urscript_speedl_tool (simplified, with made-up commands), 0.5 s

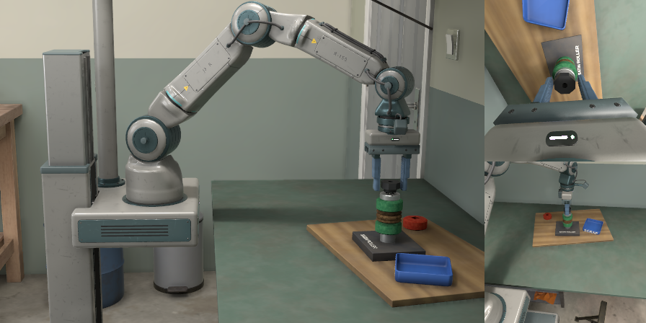R 328 385 1511, 0 100 0, -100 0 -6, 50. Base. Camera 549, 0 22 98, 100 0 0

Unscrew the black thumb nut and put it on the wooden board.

speedl(in_tool([-0.001, 0.001, 0.001, 0.00, -0.01, 2.05]), a=5)
rq_move(140)
set_base([0.000, 0.000, 0.000])
